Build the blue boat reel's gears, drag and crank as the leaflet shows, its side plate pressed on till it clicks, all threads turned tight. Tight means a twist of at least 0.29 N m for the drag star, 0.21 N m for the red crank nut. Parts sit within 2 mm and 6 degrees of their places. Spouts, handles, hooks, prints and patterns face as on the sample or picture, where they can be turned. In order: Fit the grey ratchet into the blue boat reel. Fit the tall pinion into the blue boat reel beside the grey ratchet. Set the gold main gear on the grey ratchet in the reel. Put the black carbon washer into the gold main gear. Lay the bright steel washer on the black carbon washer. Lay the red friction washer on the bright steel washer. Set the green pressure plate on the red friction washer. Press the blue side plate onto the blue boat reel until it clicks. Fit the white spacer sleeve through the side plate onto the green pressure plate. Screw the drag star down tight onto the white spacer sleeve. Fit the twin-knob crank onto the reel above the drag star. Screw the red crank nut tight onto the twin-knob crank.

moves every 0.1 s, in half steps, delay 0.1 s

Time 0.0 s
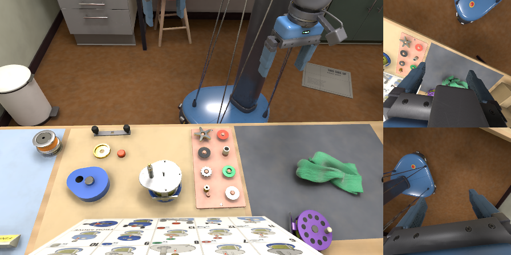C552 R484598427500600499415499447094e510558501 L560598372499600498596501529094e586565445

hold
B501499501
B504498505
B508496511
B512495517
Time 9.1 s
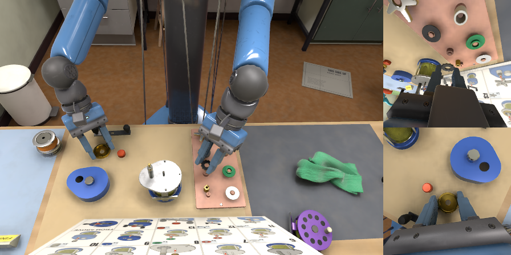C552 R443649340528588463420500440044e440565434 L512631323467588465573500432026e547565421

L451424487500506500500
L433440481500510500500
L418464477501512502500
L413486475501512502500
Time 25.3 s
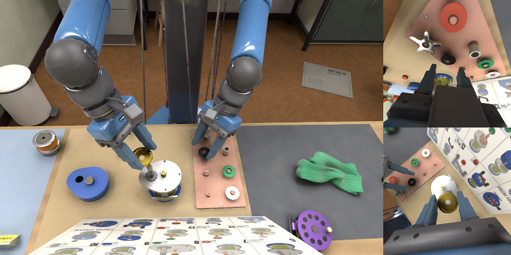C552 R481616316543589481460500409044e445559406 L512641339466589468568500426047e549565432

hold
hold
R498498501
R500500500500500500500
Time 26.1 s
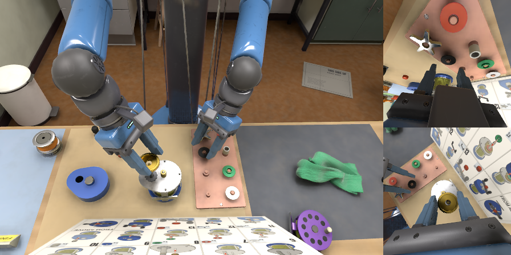C552 R483619315543588482461500408044e445559404 L512642339466589469567500426047e549565432

R500524500 L500522500
R500524500 L500522500500500500484
R500532500 L501512502
R500546500
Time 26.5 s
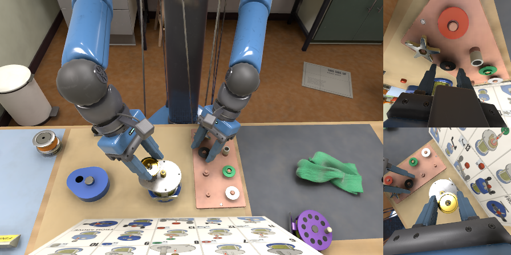C552 R483624315543588482461500408044e445558403 L512645339466589469567500426047e548565430

R500544500
R500536500500500500506
R498520501
hold
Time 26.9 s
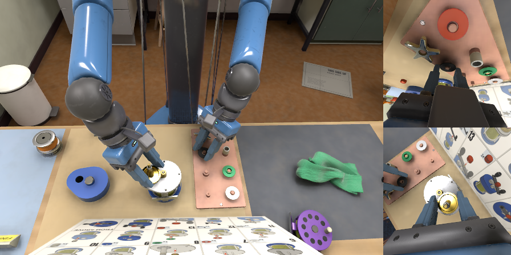C552 R483632315543588482461500408044e446557401 L512646339466589469567500426033e548565430

hold
hold
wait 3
R500486500498496501500 L500484500
R496474500496488505500 L497464499
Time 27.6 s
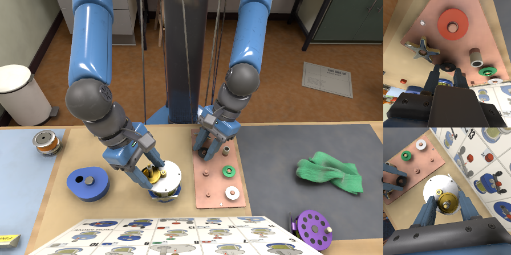C552 R483632315543588482462500408050e446558402 L512645339466589469567500426033e549565431

R482476502485462514500 L493436497
R469484501474434522488 L487414491
R462490501471420526500 L477406484500502500500
R458494501472416527500 L464412473
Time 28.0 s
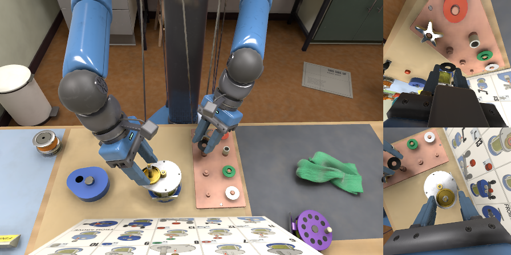C552 R477627315537592485505481402047e445558402 L510627337466589468567499426033e549564432

R455498500474412526500 L448428460501504502500
R455500500477410527500 L433448448501506502500
R456500502479410526500 L423472443502506499500
R456500502480410525500 L416490440500506500500
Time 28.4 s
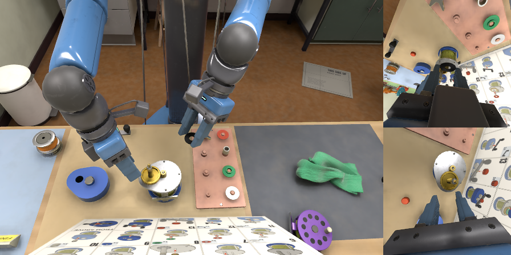C552 R468627315528595488562473426038e444557401 L498616328465589470565500424033e545564419

R455500500484410523500 L417500442500506500500
R456500502486408523500 L425504446500506500500
R457502504488408522500 L446508461
R458502501490406518500 L469510477498502501500
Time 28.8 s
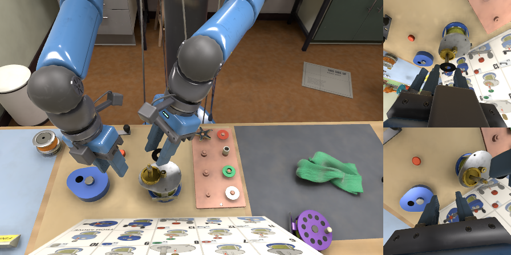C552 R459627316518598493597481487038e443556399 L481616316464589472562500421033e537561404

R458502501492406517500 L489508490498502501500
R459504503495406518500
R460508504498406518500
R458514501498408516500
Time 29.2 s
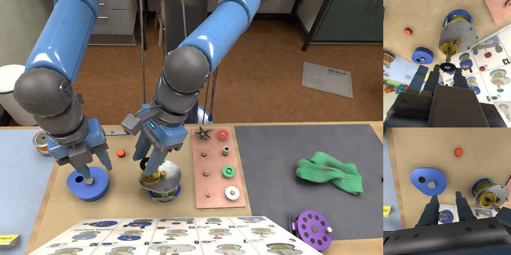C552 R449628316508600497583495555038e441555396 L478618314463589472561500421033e536561402

R462530501500418512500
R469544501502432511500
R482544502502460506500
R494534499
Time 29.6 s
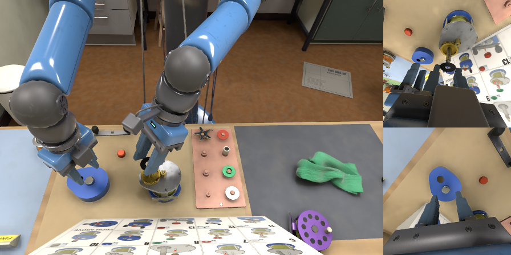C552 R442636316501600500541500591038e441553392 L478618314463589472561500421033e536561402

R500518500
hold
hold
hold
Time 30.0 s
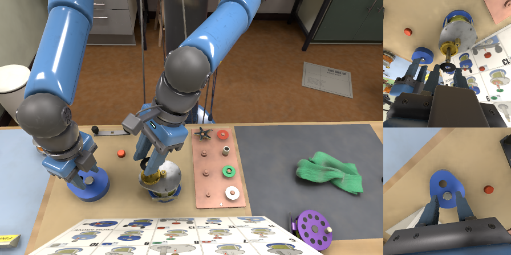C552 R441639316500600500539500592038e441553391 L479618314463589472561500421033e536561402

hold
L499510503
L499520503
L499522503
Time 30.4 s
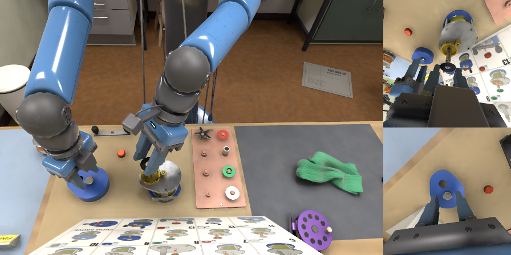C552 R441639316500600500540500592038e441553391 L478619314463589472561500421033e536561402

L501520502
L501526502
L501532502
L500532500
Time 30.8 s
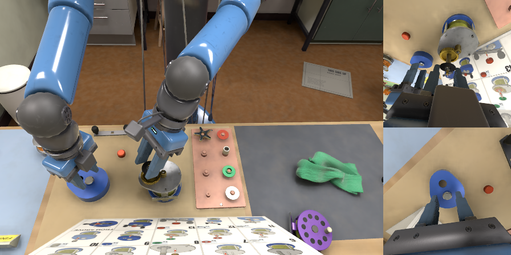C552 R441639316500600500540500592038e441553391 L479625315463589472561500421034e535561402

L500528500500500500506
L500516500
hold
R501500502
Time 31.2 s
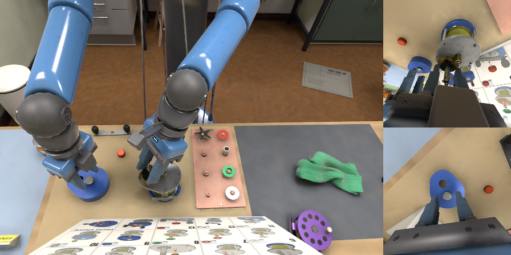C552 R441639316500600500540500592038e441553391 L478630315463589472561500421038e535561401

hold
hold
hold
hold
L502484499
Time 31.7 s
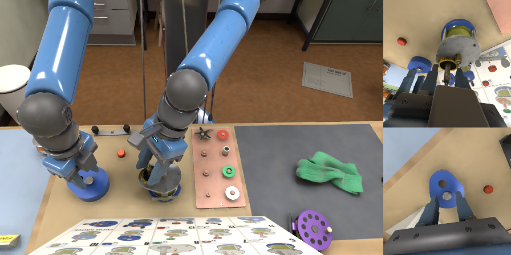C552 R442639316500600500540500592038e441553392 L478630314463589472561500421039e535561401

L507464500500498500508
L528444499502492499500
L552432495502488499500
L576444492500482500500
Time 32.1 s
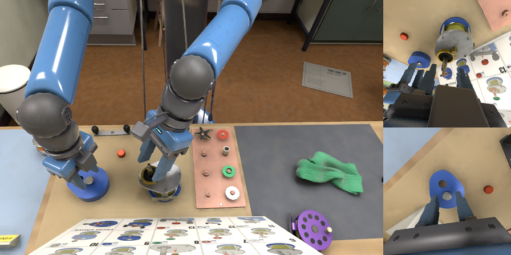C552 R441639316500600500540500592038e441553392 L484618314465589470565500424047e538562404

L596464490498476501500
L605482489498474501500
L607498488498474501500
L604514488498474501500
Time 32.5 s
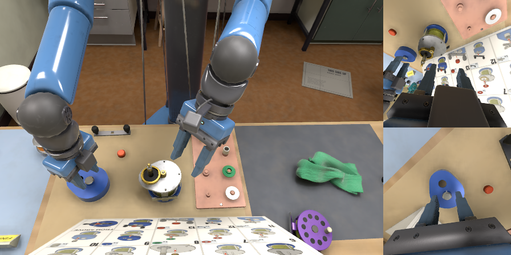C552 R442639316500600500540500592038e441553392 L506614311470588463578500437047e544563411

L599528488498476501500
L589550490498478501500
L571570492498482501500
L550586496497488499500
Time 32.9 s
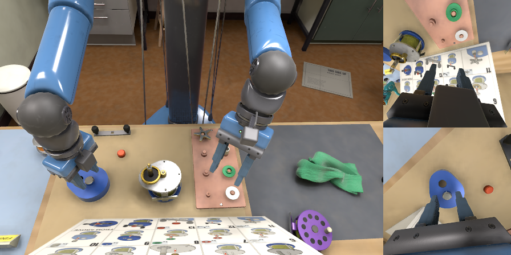C552 R442639316500600500540500592038e441553392 L526624309475587458587501451047e546564413

L529590498497492499500
L513572499
L504546500
L500522500
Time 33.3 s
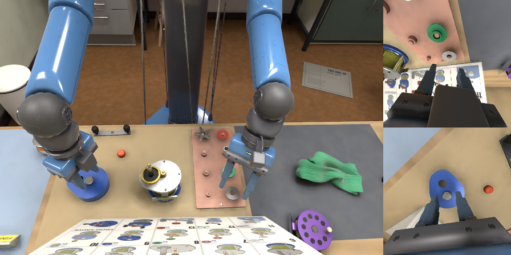C552 R442639316500600500540500592038e441553392 L530640309477587456589500454047e547563410

hold
hold
hold
L501510502
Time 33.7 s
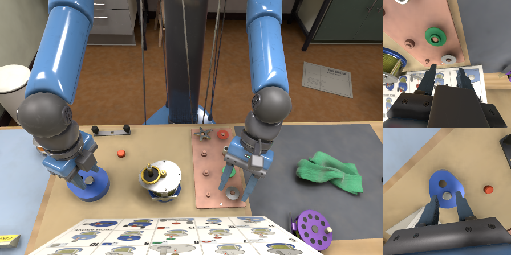C552 R442639316500600500540500592038e441553392 L530640309477587456589500454047e547563410

L501520502
L501522502
L500518500
L500510500
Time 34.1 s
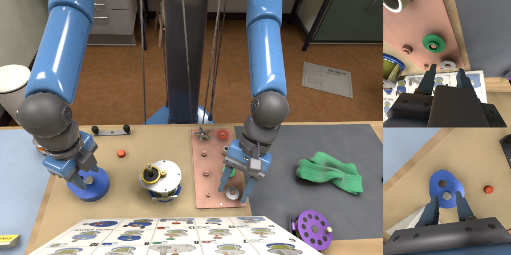C552 R442639316500600500540500592038e441553392 L530645309477587456589500454047e547563409

hold
L498500501
L498500501500500500484
hold
hold
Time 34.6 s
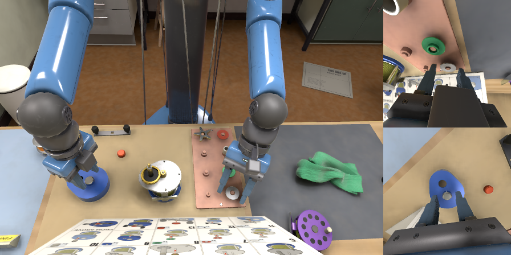C552 R442639316500600500540500592038e441553392 L530646309477587456589500454047e547563408

hold
hold
hold
hold
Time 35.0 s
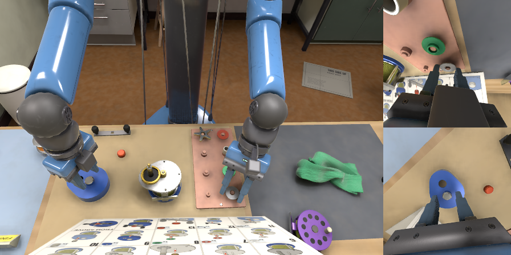C552 R442639316500600500540500592038e441553392 L530646309477587456589500454034e547563408

hold
L500484500
L500466500
L494440502500502500500
L485420503500504500500
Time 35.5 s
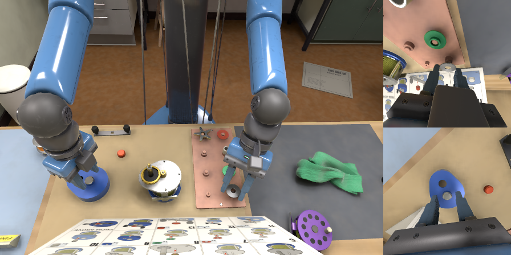C552 R442639316500600500540500592038e441553392 L529638309477587456588500453034e547564411

L471412502500506500500
L454414503500510500500
L438428507500516500500
L422446508500520500500
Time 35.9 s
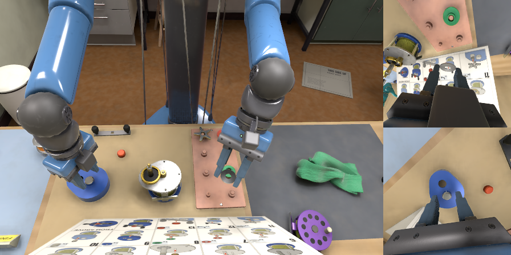C552 R442639316500600500540500592038e441553392 L520620310474587458584500446034e546564414

L407466508501522502500
L401482509501524502500
L399494510500526500500
L399500510500526500500
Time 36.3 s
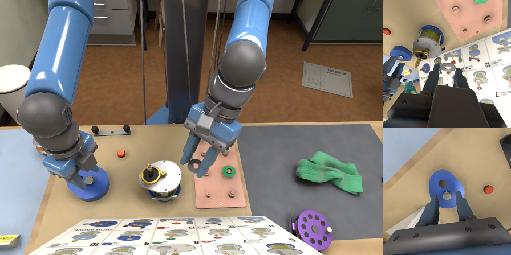C552 R442639316500600500540500592038e441553392 L496615312466587464572500431034e542563410

L401502512501524502500
L409502511501522502500
L436506508500516500500
L464512504498508501500
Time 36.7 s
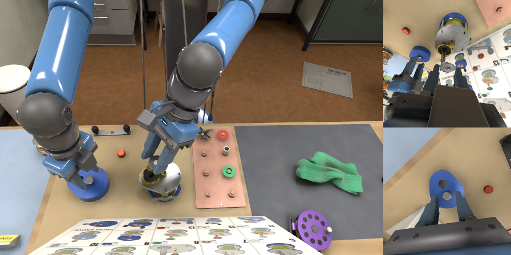C552 R441639316500600500540500592038e441553392 L480616314462587470562500422034e537562404

L487508501498504501500
L498502501
hold
hold
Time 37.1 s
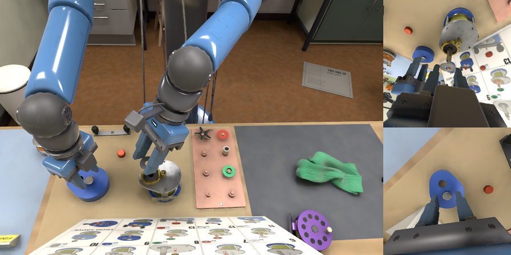C552 R442639316500600500540500592038e441553392 L478618314461587470561500421034e537561404

L502508499
L503520501
L503522501
L501522502
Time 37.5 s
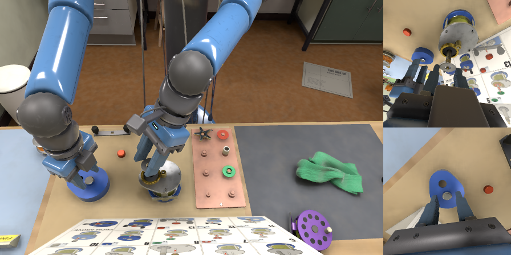C552 R442639316500600500540500592038e441553392 L479621314461587470561500421034e537561404

L500526500
L500532500
L500530500
L500526500500500500505
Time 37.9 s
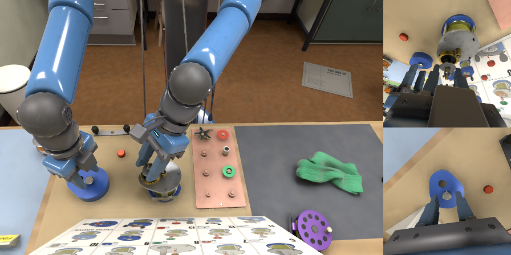C552 R442639316500600500540500592038e441553392 L479627314461587470561500421034e536561403

L500516500
hold
hold
hold
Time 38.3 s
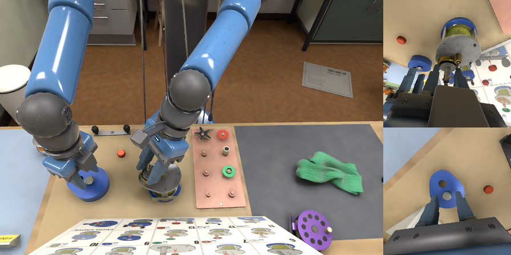C552 R442639316500600500540500592038e441553392 L478629314461587470561500421039e536561402

hold
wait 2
L507490507
L518478517502502499508
L539474534502506499500
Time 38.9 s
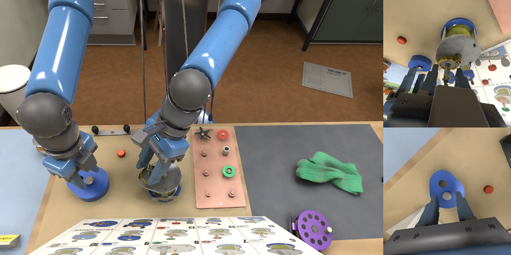C552 R442639316500600500540500592038e441553392 L480628315461587470561500420039e537562404

L560478552502510499500
L573486565501512497500
L577492567502512496500
L577496567502512496500
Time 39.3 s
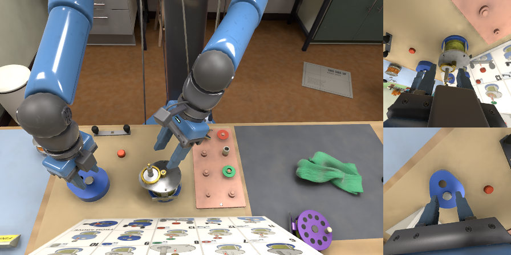C552 R442639316500600500540500592038e441553392 L493624327460588474554500416047e545564419

L577500567502512496500
L577506567502512496500
L576512565502512499500
L574522567502512499500
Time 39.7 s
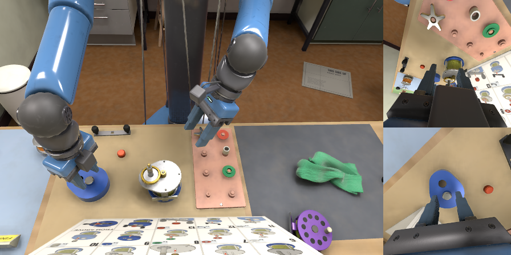C552 R442639316500600500540500592038e441553392 L510624341460589479547500412047e549564434

L570534564502512496500
L559550550501510497500
L544564538502508499500
L526558521
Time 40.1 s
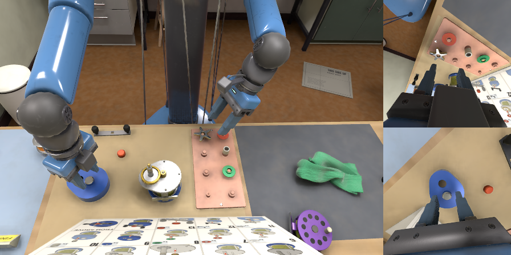C552 R442639317500600500540500592038e441553392 L524633354459590482539500408047e547563442

L510540508
L503520501
hold
hold
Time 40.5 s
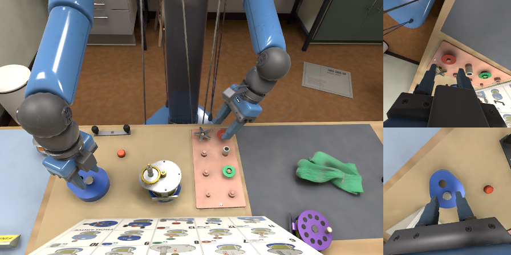C552 R442639316500600500540500592038e441553392 L526641356459590484538500408047e547563441

hold
hold
L498510501
L498520501
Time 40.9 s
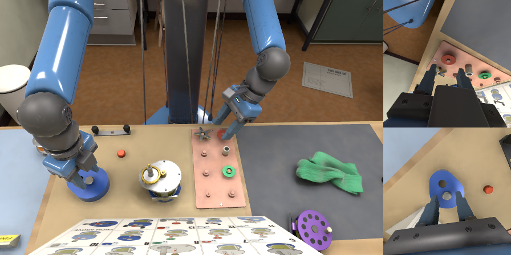C552 R442639316500600500540500592038e441553392 L526641356459590483538500408047e547563441

L500522500
L500520500
L500512500
hold
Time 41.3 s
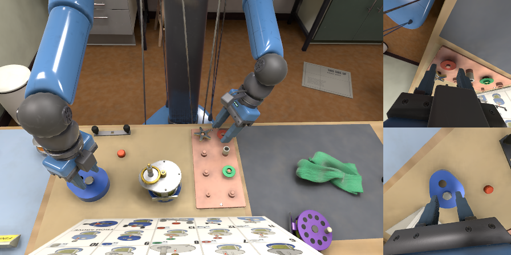C552 R442639316500600500540500592038e441553392 L526646356459590484538501408047e547564440

hold
L500500500500500500484
hold
hold
L501498502
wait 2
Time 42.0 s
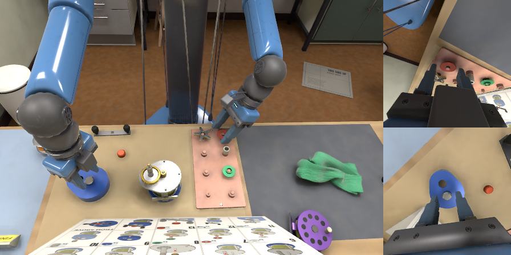C552 R442639316500600500540500592038e441553392 L526646356459590484538501408047e547564440

hold
hold
hold
hold
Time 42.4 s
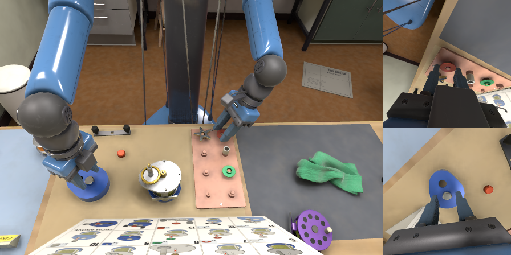C552 R442639316500600500540500592038e441553392 L526646356459590484538500408033e547564440

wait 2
L499486498
L499466498
L492440495
L486420490
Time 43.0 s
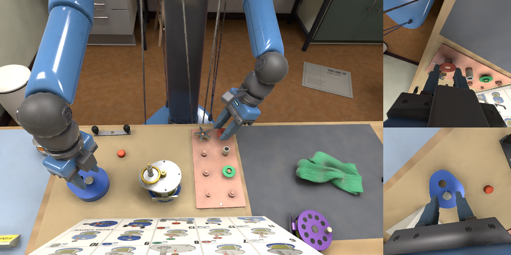C552 R442639316500600500540500592038e441553392 L526641356459590484538500408033e547563442

L474414479500498500500
L462418467500496500500
L449430454500494500500
L439446446500494500500
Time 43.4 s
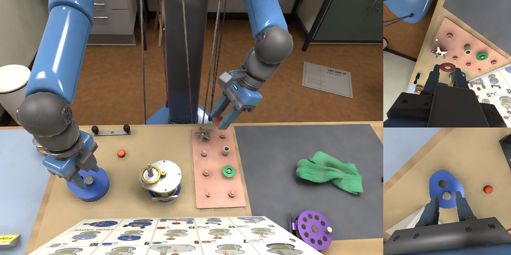C552 R442639317500600500540500592038e441553392 L518621349460590482541500409033e549564439

L430466440500494500500
L425480436501492502500
L425490436501492502500
L424496435498492501500
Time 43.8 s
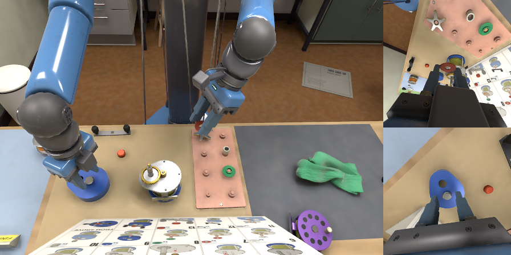C552 R442639316500600500540500592038e441553392 L504616337461590481546501411033e547565423

L424500435498492501500
L425500436500492500500
L428500437500492500500
L433502441498494501500
